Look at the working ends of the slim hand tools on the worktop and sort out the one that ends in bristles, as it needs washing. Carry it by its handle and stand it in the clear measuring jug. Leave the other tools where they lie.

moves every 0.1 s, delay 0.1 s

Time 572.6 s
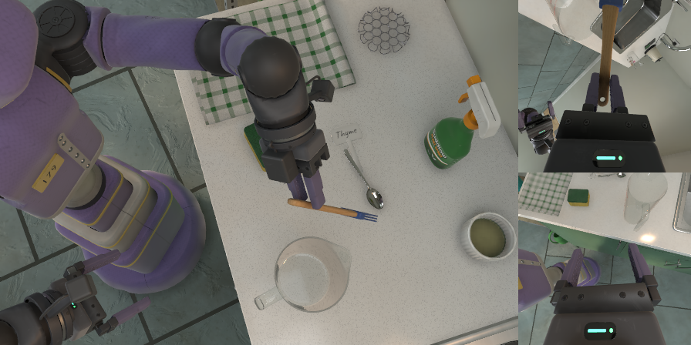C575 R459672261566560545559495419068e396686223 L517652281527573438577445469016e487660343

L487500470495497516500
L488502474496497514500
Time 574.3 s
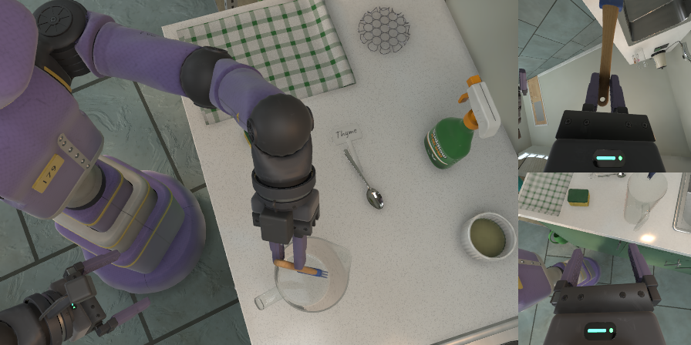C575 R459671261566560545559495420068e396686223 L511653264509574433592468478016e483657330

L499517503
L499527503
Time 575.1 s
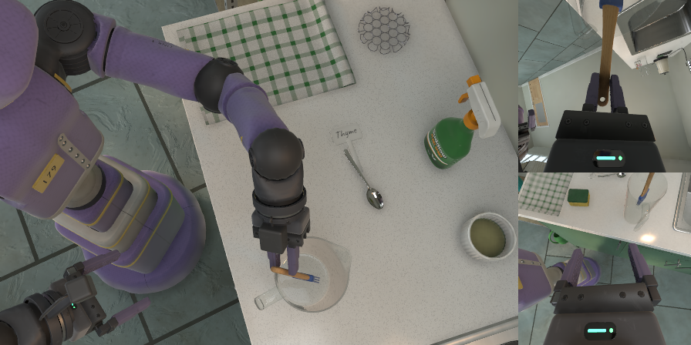C575 R459671261566560545559495420068e396686223 L511680264509573432592468478016e485678337

L499526502
L499517502
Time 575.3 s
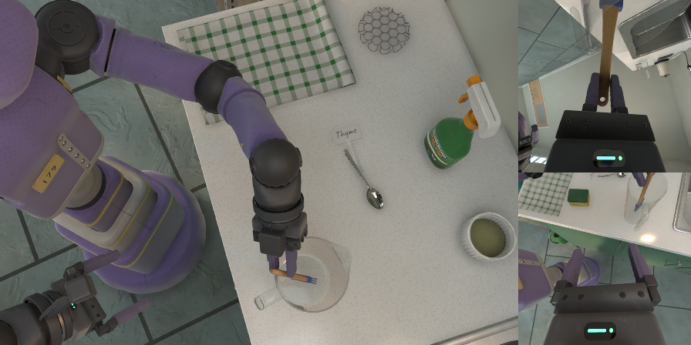C575 R459671261566560545559495420068e396686223 L511688264509573432592468478016e484683339

L498509502
hold
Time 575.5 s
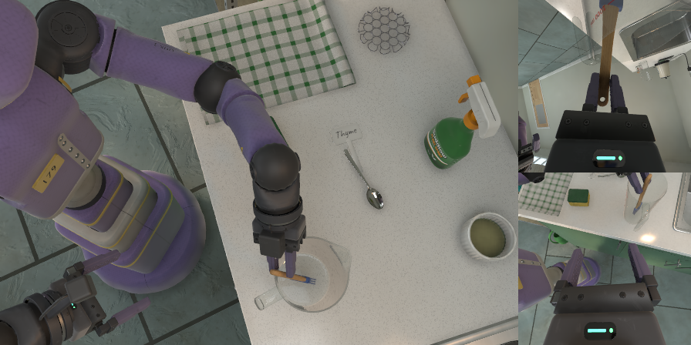C575 R459671261566560545559495420068e396686223 L511693264509573432592468478016e484686340

hold
hold
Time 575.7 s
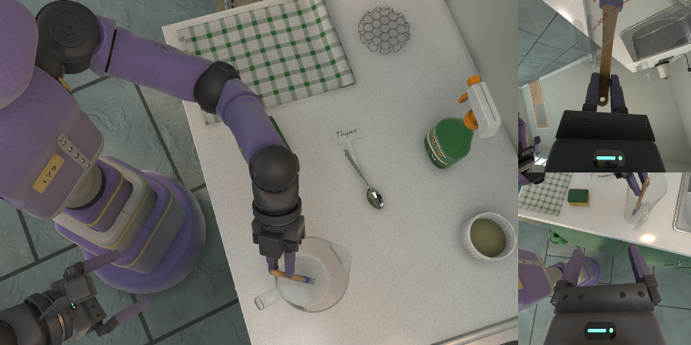C575 R458671261566560545559495420068e396686223 L511693264509573432592468478016e484686340

hold
hold
L499498501
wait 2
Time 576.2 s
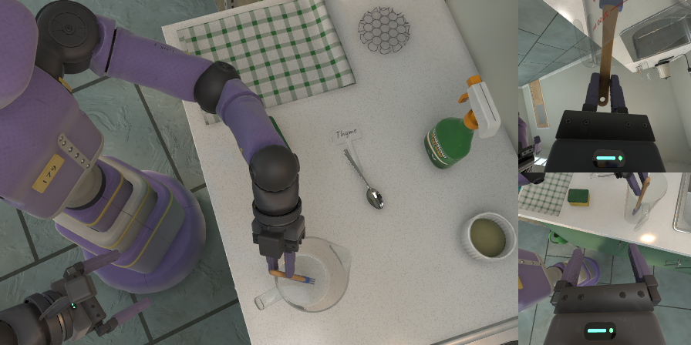C575 R459671261566560545559495420068e396686223 L511693264509573432592468478016e484686340

hold
L499500502500500500540
L499500502500500500540
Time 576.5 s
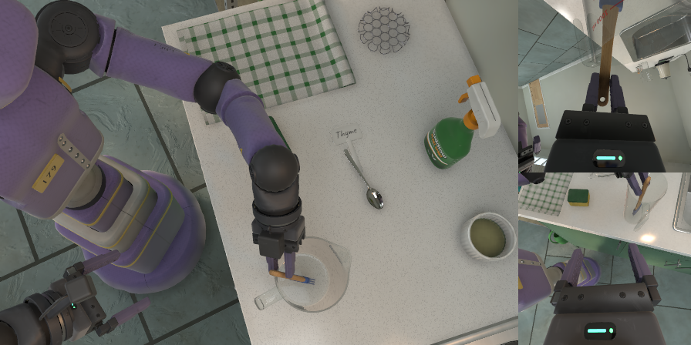C575 R459671261566560545559495420068e396686223 L511693264509573432592468477016e484686340

L499499502500500500540
L499499501499500500540
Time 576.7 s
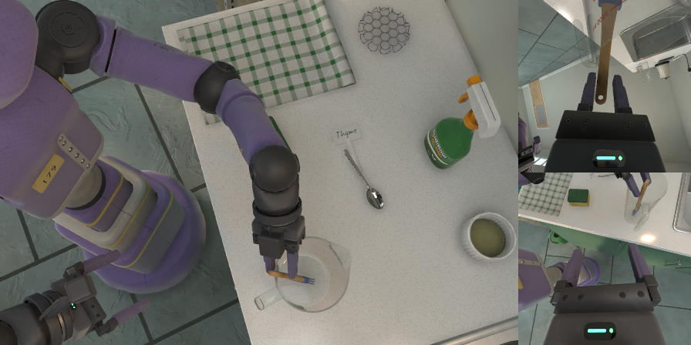C575 R459671261566560545559495420068e396686223 L511693264509573432592468477032e484686340

L499499501499500500528
hold
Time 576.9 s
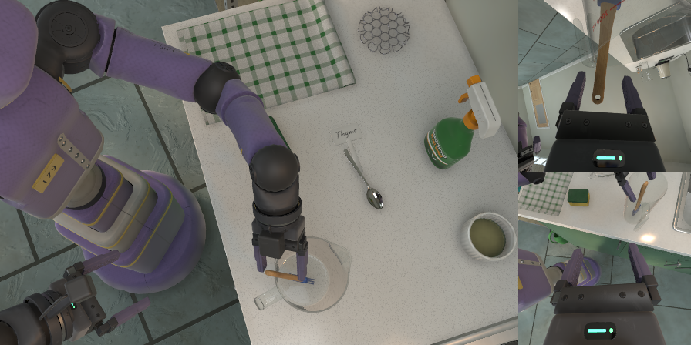C575 R459671261566560545559495420068e396686223 L511693264509573432592468478062e484686340

hold
hold
L499497504
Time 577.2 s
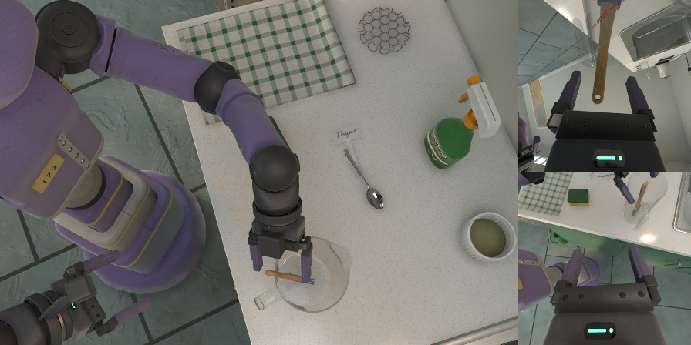C575 R459671261566560545559495420068e396686223 L511693264509573432592468478068e484686340

L499493507
L498485513
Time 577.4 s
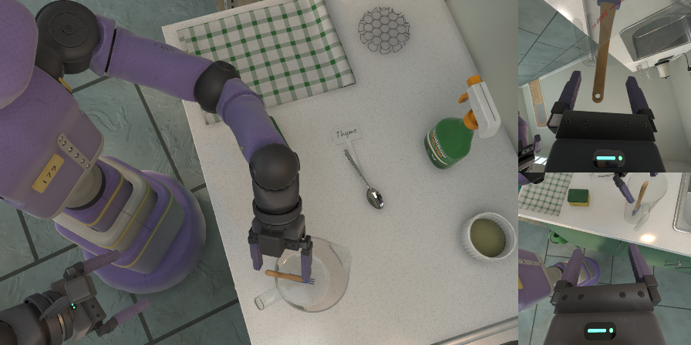C575 R459672261566560545559495420068e396686223 L511692265509573432592468478068e484686340

L497477520
L496468524
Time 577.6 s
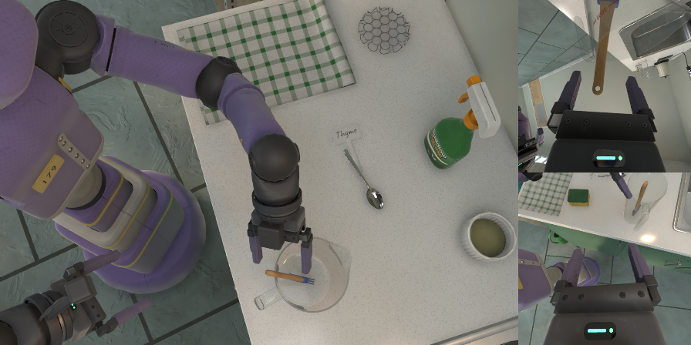C575 R459672261566560545559495420068e396686223 L510689268509573432592468478068e484685342

L496462527
L496462526
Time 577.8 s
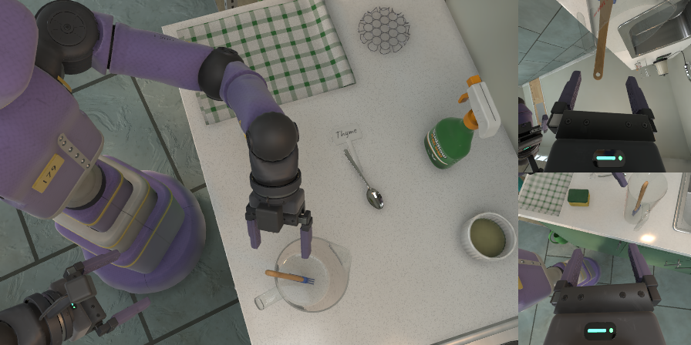C575 R459671261566560545559495420068e396686223 L510681273509573432592468478068e485683344

L496464523e504482502
L497470518
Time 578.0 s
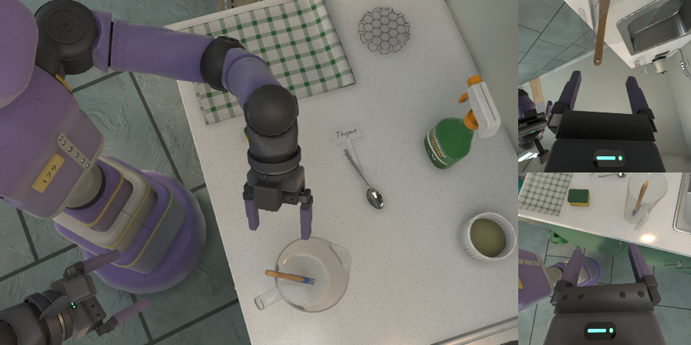C575 R459671261566560545559495420068e396686223 L509673279509573432592468478068e487679347

L497480512
L498489507
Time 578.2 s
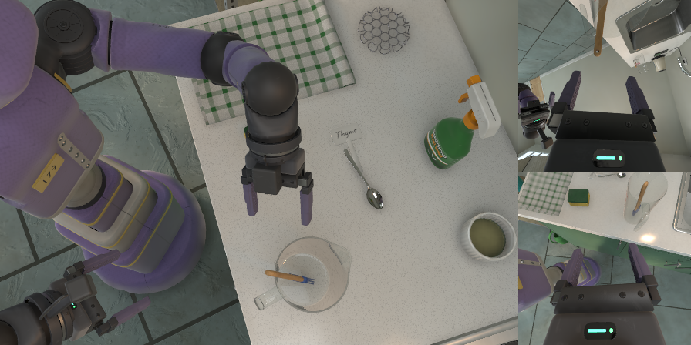C575 R459671261566560545559495420068e396686223 L509667282509573432592468478068e487675347

L498495504
hold
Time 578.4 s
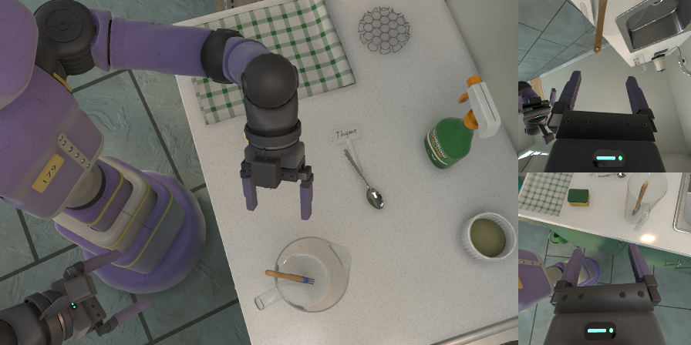C575 R459671261566560545559495420068e396686223 L508666283509573432592468478068e487674348

hold
hold
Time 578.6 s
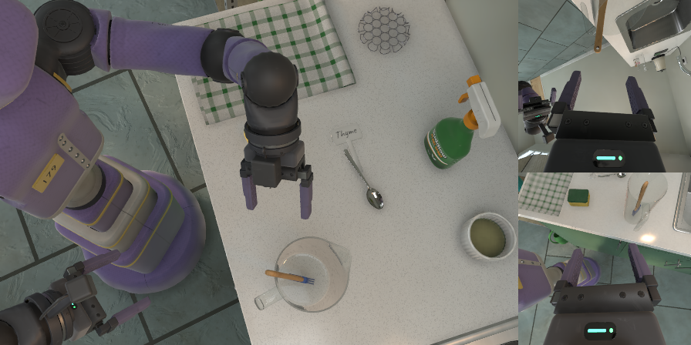C575 R459671261566560545559495420068e396686223 L508666283509573432592468478068e487674348

hold
hold
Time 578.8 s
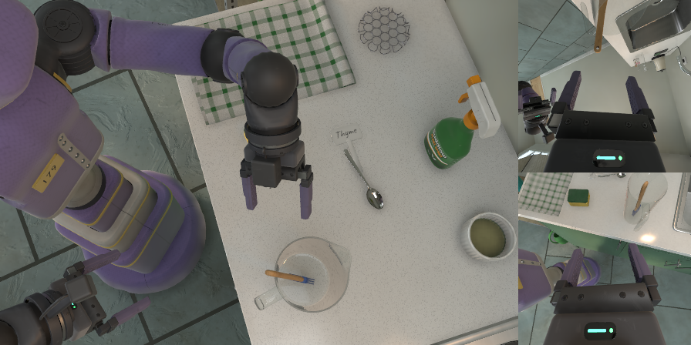C575 R459671261566560545559495420068e396686223 L508666283509573432592468478068e487674348

hold
hold
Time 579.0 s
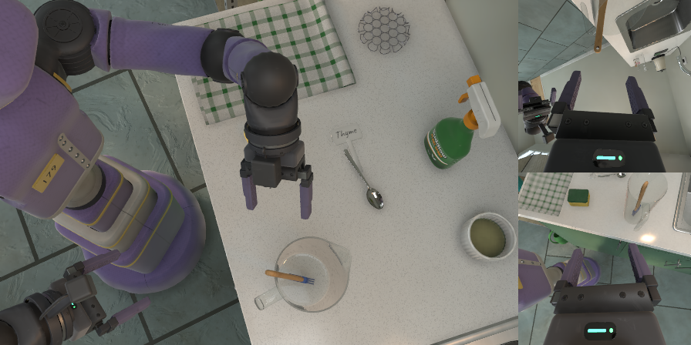C575 R459671261566560545559495420068e396686223 L508666283509573432592468478068e487674348

hold
hold
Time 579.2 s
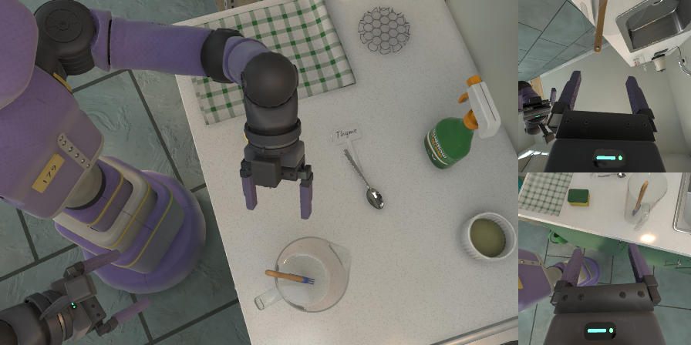C575 R459671261566560545559495420068e396686223 L508666283509573432592468478068e487674348

done
